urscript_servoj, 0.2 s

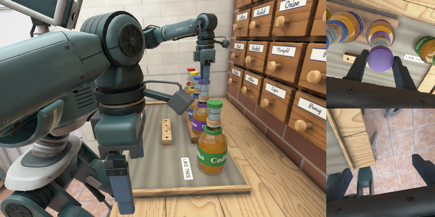R joints 118 80 -95 130 -72 104 -129, 310 -318 234, 0 0 -100, 0 -100 0, 110. L joints 114 26 -101 74 -70 96 -132, 531 145 276, 1 1 -100, 1 -100 -1, 44. Torso joints 336. Base. Camera 371 -546 443, -2 93 -38, 100 0 -5
servoj([2.0574, 1.4048, -1.6609, 2.2608, -1.2541, 1.8171, -2.2498]) # right
rq_move(0) # right
servoj([1.9915, 0.4593, -1.7560, 1.2970, -1.2201, 1.6791, -2.3119]) # left
rq_move(152) # left
set_torso([0.336])
set_base([0.000, 0.000, 0.0000])

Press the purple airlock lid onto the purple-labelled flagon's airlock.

servoj([1.9773, 0.4652, -1.7598, 1.3115, -1.2293, 1.6619, -2.3058]) # left
rq_move(175) # left
